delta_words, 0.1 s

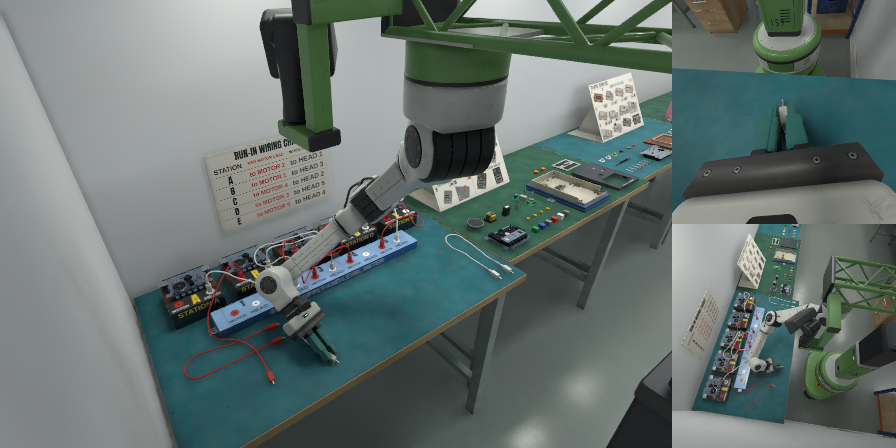R -62 794 660, 60 62 -50, -64 0 -77, 12. Base. Camera 812, -3 53 85, 100 5 0

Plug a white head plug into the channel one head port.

R right 1 up 2 close 12 B500500500
